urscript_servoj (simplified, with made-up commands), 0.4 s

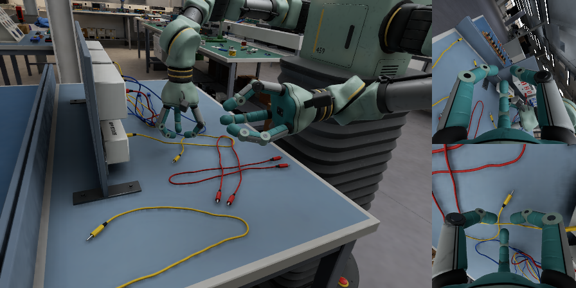R joints 96 4 -116 66 -97 83 -104, 577 -4 65, -1 0 -100, 74 -68 -1, 26, tips 0 -21 133, 18 10 133, -18 11 133. L joints 92 60 -121 132 -1 -80 -46, 572 250 215, 98 -14 -10, 10 -1 99, 25, tips 0 21 147, 18 -10 146, -18 -10 146. Torso joints 402. Base. Camera 791 623 384, -41 -79 -46, -90 42 8
right: servoj([1.6743, 0.0656, -2.0171, 1.1437, -1.6911, 1.4418, -1.8098])
right: rq_move(209)
right: set_thumb([0.000, -0.021, 0.133])
right: set_index([0.018, 0.010, 0.133])
right: set_middle([-0.018, 0.011, 0.133])
left: servoj([1.5998, 1.0488, -2.1151, 2.3076, -0.0149, -1.3899, -0.7960])
left: rq_move(210)
left: set_thumb([0.000, 0.021, 0.147])
left: set_index([0.018, -0.010, 0.146])
left: set_middle([-0.018, -0.010, 0.146])
set_torso([0.402])
set_base([0.000, 0.000, 0.0000])

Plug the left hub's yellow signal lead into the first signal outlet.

right: servoj([1.6402, 0.0466, -2.0238, 1.0797, -1.6937, 1.4276, -1.8390])
right: rq_move(208)
right: set_index([0.018, 0.010, 0.132])
right: set_middle([-0.019, 0.012, 0.132])
